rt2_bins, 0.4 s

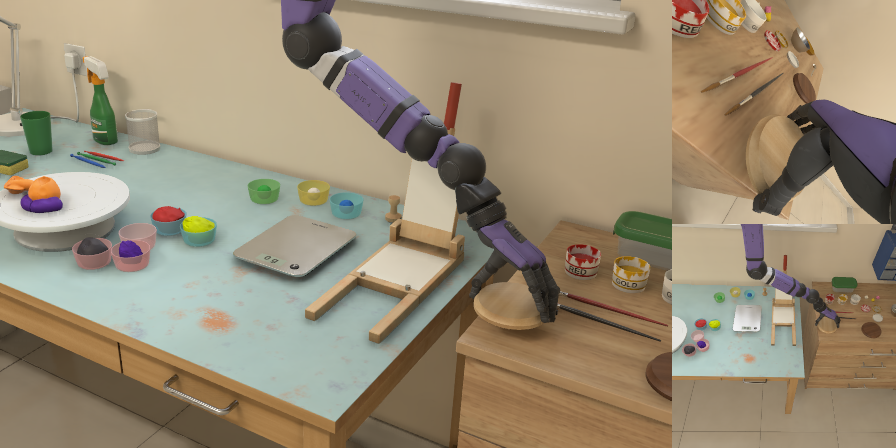R 396 -26 88, 2 -21 -98, 100 6 1, 93, tips 16 -18 119, 22 109 116, 4 110 121, -13 105 119, -28 100 99. Base. Camera 735 -1125 773, -47 76 -44, 85 53 1

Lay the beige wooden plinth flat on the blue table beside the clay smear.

0 128 128 128 128 128 128 0 128 128 128 128 128 128 128 128 128 128 128 128 128 128 128 110 128 128
